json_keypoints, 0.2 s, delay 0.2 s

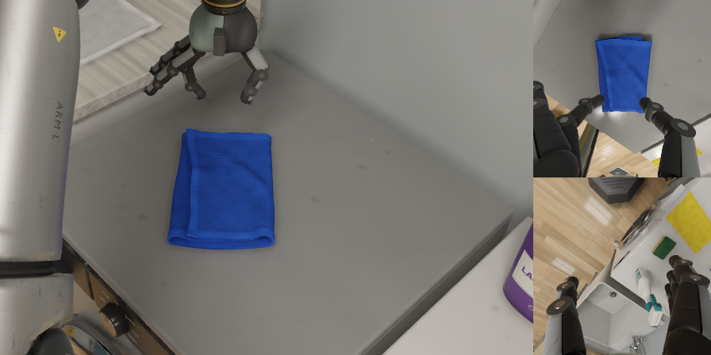R 551 20 1183, 0 0 -100, 0 100 0, 126, tips 0 -75 145, 23 74 147, 0 74 147, -23 74 147. L 211 801 1029, 0 1 -100, 100 -6 0, 51, tips 0 35 145, 23 -103 129, 0 -33 147, -23 -102 129. Camera 258 -8 1656, 2 71 -70, 100 2 5
{"right": {"points": [551.7, 20.8, 1303.1, 551.5, -52.6, 1183.3, 551.5, 93.5, 1182.9], "thumb": [0.0, -75.3, 145.1], "index": [23.0, 73.6, 146.7], "middle": [0.0, 73.6, 146.7], "ring": [-23.0, 73.6, 146.7]}, "left": {"points": [211.5, 799.6, 1149.1, 246.3, 798.7, 1029.0, 175.8, 802.9, 1029.3], "thumb": [0.0, 34.9, 145.1], "index": [23.0, -103.0, 128.6], "middle": [0.0, -33.3, 146.5], "ring": [-23.0, -102.2, 129.2]}}

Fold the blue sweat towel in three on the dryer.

{"right": {"points": [551.8, 21.6, 1303.1, 551.5, -51.9, 1183.4, 551.5, 94.2, 1182.9]}, "left": {"points": [214.9, 796.4, 1154.2, 249.4, 795.8, 1034.0, 179.1, 799.0, 1034.4], "thumb": [0.0, 35.0, 145.2], "index": [23.0, -103.0, 128.7], "middle": [0.0, -33.0, 146.5], "ring": [-23.0, -102.1, 129.3]}}
